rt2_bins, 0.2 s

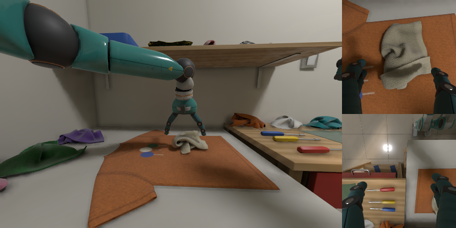R 378 -364 1017, 1 -1 -100, 1 100 -1, 126, tips 0 -75 146, 12 74 147, -12 74 147. L 641 -56 835, 35 -8 -93, -22 -98 0, 126, tips 0 75 145, 12 -74 147, -12 -74 147. Base. Head 0 9. Camera 189 0 974, 99 0 -15, 0 -100 0

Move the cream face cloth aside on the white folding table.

0 128 128 128 128 128 128 0 128 128 128 128 128 128 128 128 128 130 128 124 128 128 128 0 128 128 128 128 128 128 128 128 128 128 128 128 128 128
